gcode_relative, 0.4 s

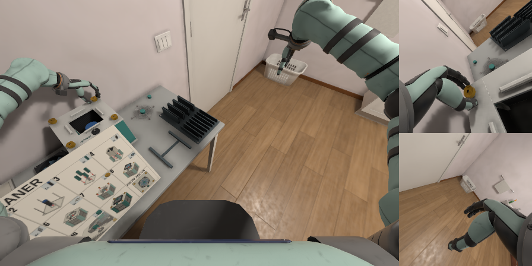R 621 -321 325, -3 0 -100, 84 -54 -3, 69, tips 12 -2 104, 18 80 105, 3 80 105. L 597 491 188, -1 0 -100, -91 41 1, 34, tips 13 -16 104, 18 -62 106, 3 -63 105. Base. Head 0 52. Camera 103 1 621, 57 0 -82, 0 -100 0

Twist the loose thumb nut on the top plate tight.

T1 G91 G1 X-0.2 Y0.3 Z0.2 A0.0 B0.0 C0.0 S68.6
T2 G91 G1 X-0.5 Y-0.2 Z-0.1 A0.2 B0.1 C41.0 S33.6
